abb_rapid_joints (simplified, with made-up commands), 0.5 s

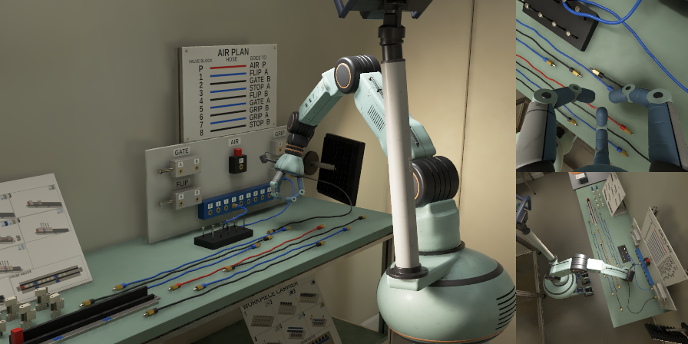R joints 21 36 84 26 60 54, 531 -118 101, 5 34 -94, 1 -94 -34, 23, tips 0 -19 133, 17 10 133, -17 9 132. Torso joints 275. Base. Camera -790 1548 659, 63 -74 -21, -76 -65 1
MoveAbsJ [21.0,35.8,84.4,26.1,59.8,54.0], v10, fine, tool0;
g_MoveTo 22.7;
Set_thumb [0.0,-19.5,132.8];
Set_index [16.8,9.5,132.5];
Set_middle [-16.8,9.4,132.2];
Set_torso [275.3];
Set_base [0.0,0.0,0.0];

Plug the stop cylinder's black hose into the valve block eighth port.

MoveAbsJ [19.1,39.2,84.7,28.1,58.7,56.7], v100, fine, tool0;
g_MoveTo 22.8;
Set_thumb [0.0,-19.4,132.9];
Set_index [17.3,10.1,132.0];
Set_middle [-17.2,9.8,131.8];
